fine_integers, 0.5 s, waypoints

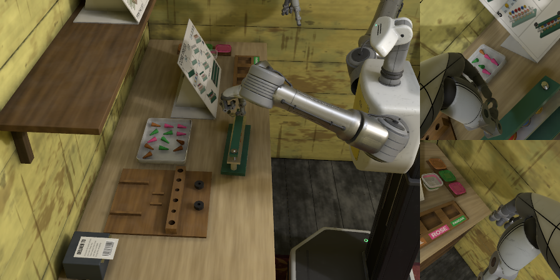R 347 -610 332, 0 0 -100, 42 -91 0, 104, tips 9 -10 133, 25 112 135, 7 113 135, -11 113 131. L 550 -139 141, 0 0 -100, -97 25 0, 8, tips 17 -34 123, 18 -69 124, 7 -48 68, -11 -47 60. Base. Camera 447 1370 1189, 10 -78 -61, -99 -12 0
34678,-60992,33170,30668,6775,25,10370,876,-995,13308,2489,11224,13492,652,11268,13535,-1138,11307,13135,54977,-13911,14052,19220,-24845,-87,841,1688,-3386,12263,1834,-6876,12386,702,-4818,6776,-1075,-4679,6032,0,0,0

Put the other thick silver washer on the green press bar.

34662,-61042,33126,30672,6783,34,10370,877,-993,13308,2491,11221,13493,655,11266,13535,-1140,11305,13136,52715,-22595,12235,21353,-22973,-15,0,1781,-4255,11990,1976,-5968,11982,703,-4820,6768,-1074,-4623,6058,4,-15,-5
